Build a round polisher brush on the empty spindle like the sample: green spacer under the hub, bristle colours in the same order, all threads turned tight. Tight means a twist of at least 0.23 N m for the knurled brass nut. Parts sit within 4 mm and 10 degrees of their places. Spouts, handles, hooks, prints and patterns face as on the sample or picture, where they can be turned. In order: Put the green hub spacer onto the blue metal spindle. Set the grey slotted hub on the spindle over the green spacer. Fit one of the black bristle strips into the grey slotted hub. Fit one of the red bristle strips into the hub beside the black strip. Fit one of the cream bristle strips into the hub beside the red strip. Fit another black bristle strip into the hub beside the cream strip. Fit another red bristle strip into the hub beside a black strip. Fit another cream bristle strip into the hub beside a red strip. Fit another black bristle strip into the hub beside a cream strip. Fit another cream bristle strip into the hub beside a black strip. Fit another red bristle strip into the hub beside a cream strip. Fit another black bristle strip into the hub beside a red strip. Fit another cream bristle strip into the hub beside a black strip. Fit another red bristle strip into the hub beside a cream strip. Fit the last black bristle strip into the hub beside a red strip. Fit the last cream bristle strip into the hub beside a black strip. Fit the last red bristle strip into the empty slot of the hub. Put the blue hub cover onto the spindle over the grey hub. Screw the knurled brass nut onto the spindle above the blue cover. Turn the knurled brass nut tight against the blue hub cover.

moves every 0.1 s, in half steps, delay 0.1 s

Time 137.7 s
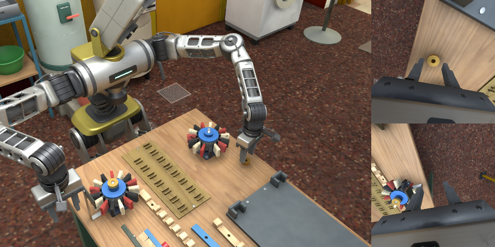C542 R424709391500600500422500438050e365666431 L561746479500600500434500425046e547669546

hold
hold
L500512500
L500524500500502500500
L500530500
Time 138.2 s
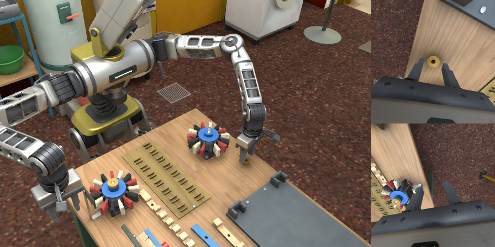C542 R424709391500600500422500438050e365666431 L561748479500600500433500426046e547670546

L500526500
L500516500
L500506500500500500477
hold
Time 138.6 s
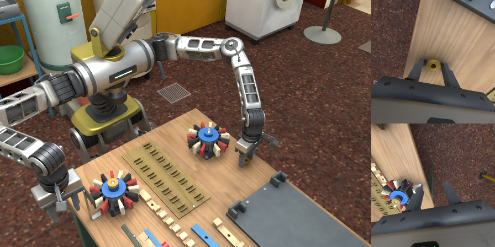C542 R424709391500600500422500438050e365666431 L561752479500600500433500426045e547672545

hold
hold
L500498500
L500486500
L498468499
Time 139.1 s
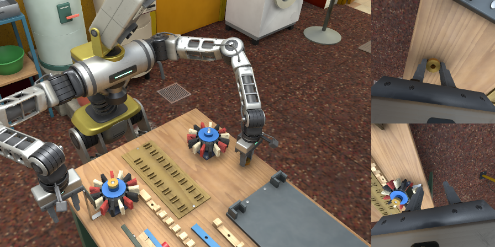C542 R424709391500600500422500438050e365666431 L561751479500600500433500426032e547672545

L492440502500492500500
L483418507500478500500
L461406517500454500500
L441410525500430500500
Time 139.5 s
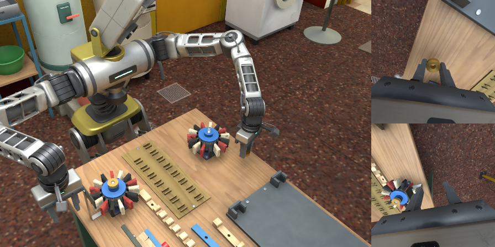C542 R424709391500600500422500438050e365666431 L557735481500600500446500416032e547663550

L427424532500412500500e485434539
L422440536502404501500e481436535
L419454536502400501500
L417466535502400501500
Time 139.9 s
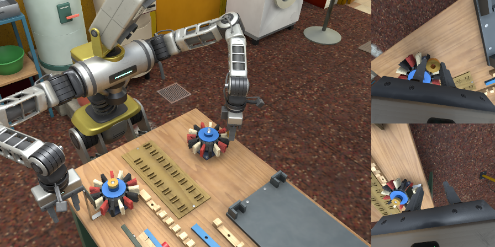C542 R424709391500600500422500438050e365666431 L541722488501600500511500401032e543650558

L420478535499404502500e490474525
L430490532499414502500e494482520
L454506521502440501500e494490508
L476518510502468501500e497496498
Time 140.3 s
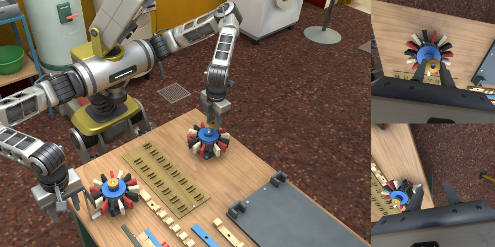C542 R424709391500600500422500438050e365666431 L527719494500600500565500424032e541645562

L491516503
L497506501
hold
hold
hold
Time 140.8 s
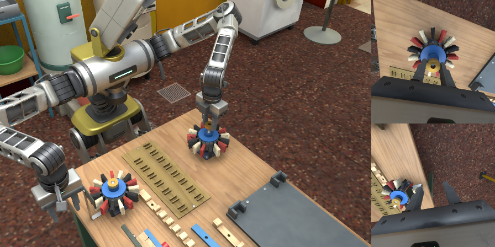C542 R424709391500600500422500438050e365666431 L526721494500600500568500427032e541645562

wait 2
L500506500
L500512500
L500516500
L500516500
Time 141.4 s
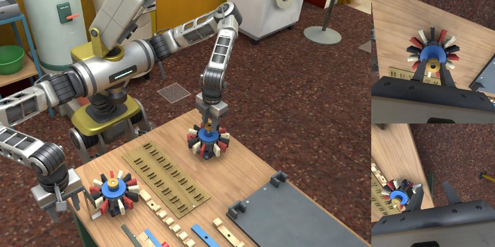C542 R424709391500600500422500438050e365666431 L526723494500600500568500427032e541646561

L500514500
L500512500
L500508500
hold
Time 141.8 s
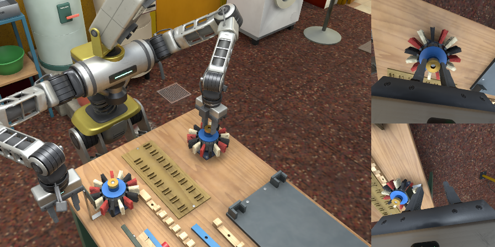C542 R424709391500600500422500438050e365666431 L526726494500600500568500427032e542647560

hold
L500502500500546500505
L500502500500594500500
L500502500500616500500
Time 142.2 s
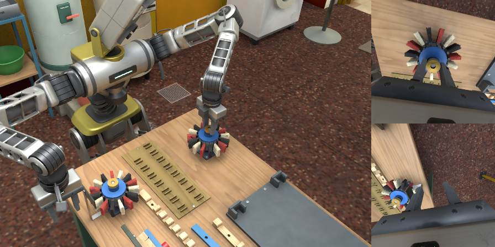C542 R424709391500600500422500438050e365666431 L526726494500600500542500409032e543649561

L500502500500618500500e510520502
L500502500500618500500
L500502500500618500500
L500502500500618500500
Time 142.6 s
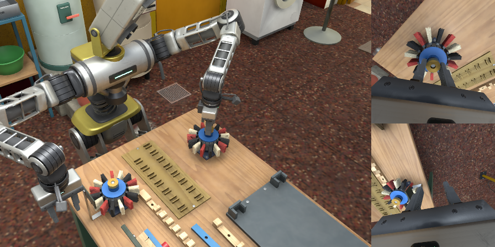C542 R424709391500600500422500438050e365666431 L526726494500600500458500409032e545653561

L498502499500618500500e508516503
L498502499500618500500
L498502499500618500500
L498502499500618500500e506514502
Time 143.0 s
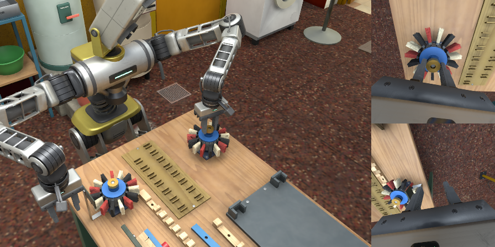C542 R424709391500600500422500438050e365666431 L526726494500600500404500473032e547657562

L498502499500616500500
L498502499500616500500
L498502499500618500500
L498502499500618500500e504512498
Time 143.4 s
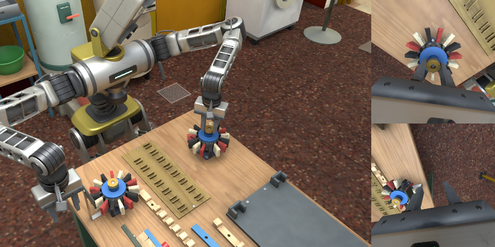C542 R424709391500600500422500438050e365666431 L526726494500600500416500555032e548661562

L498502499500618500500
L498502499500618500500
L498502499500618500500
L498502499500618500500e501508498
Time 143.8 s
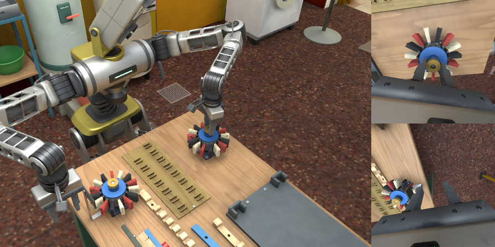C542 R424709391500600500422500438050e365666431 L526726494500600500487500599032e549664562

L498502499500618500500
L498502499500616500500
L498502499500616500500
L498502499500618500500e502510497
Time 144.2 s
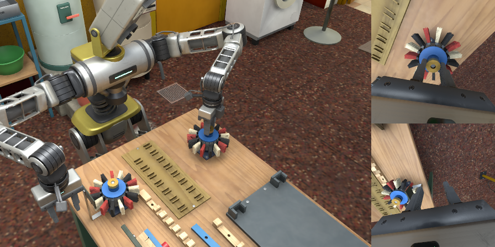C542 R424709391500600500422500438050e365666431 L526726494500600500566500575032e550666562

L498502499500618500500
L498502499500618500500
L498502499500610500500e501506498
L500502500500570500500
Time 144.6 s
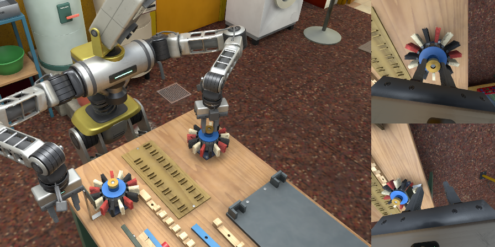C542 R424709391500600500422500438050e365666431 L526726494500600500600500501032e550668562

hold
L500502500500504500500
hold
hold
L500502500500494500510
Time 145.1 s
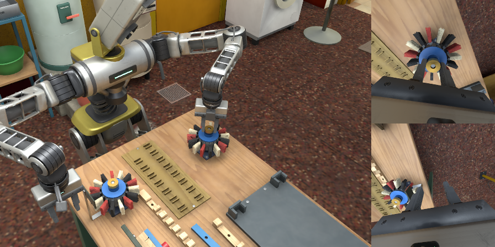C542 R424709391500600500422500438050e365666431 L526726494500600500599500489032e550668562

L500502500500482500500
L500502500500448500500
L500500500500412500500
L500498500500390500500e497488501
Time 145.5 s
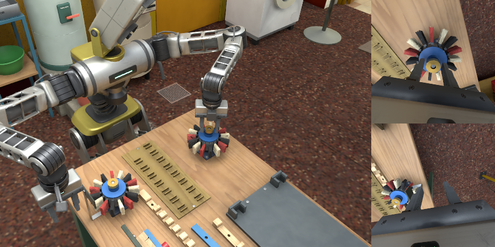C542 R424709391500600500422500438050e365666431 L526727494500600500599500515042e550668562

L500498500500382500500
L500500500500380500500
L500500500500380500500e496486499
L500500500500380500500
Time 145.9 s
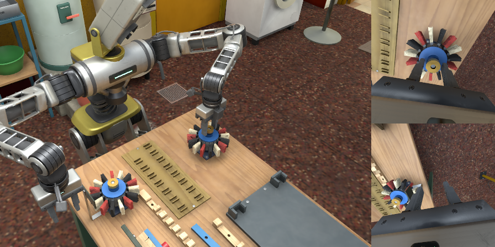C542 R424709391500600500422500438050e365666431 L526727494500600500553500585042e550665562

L498500499500380500500
L498500499500378500500e497488498
L500500500500378500500
L500500500500380500500e494482498
